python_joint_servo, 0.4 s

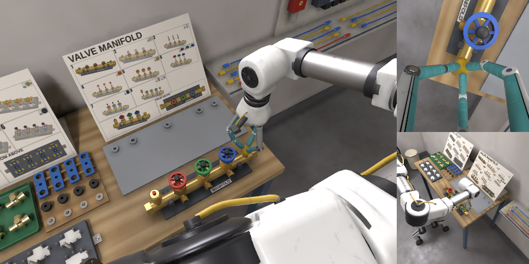R joints 18 89 -37 104 -96 71 -163, 368 -471 89, 0 0 -100, 100 -2 0, 11, tips 0 -12 199, 10 6 199, -11 6 199. Torso joints 511. Base. Camera 10 -193 769, 55 -20 -81, -38 -92 -3
arm.servo_j([0.307, 1.550, -0.652, 1.811, -1.681, 1.242, -2.851])
arm.gripper.move(0.011)
arm.move_thumb(0.000, -0.012, 0.199)
arm.move_index(0.010, 0.006, 0.199)
arm.move_middle(-0.011, 0.006, 0.199)
torso.move(0.511)
base.move(0.000, 0.000, 0.000)

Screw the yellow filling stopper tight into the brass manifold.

arm.servo_j([0.301, 1.532, -0.659, 1.795, -1.696, 1.233, -2.909])
arm.move_middle(-0.010, 0.006, 0.199)
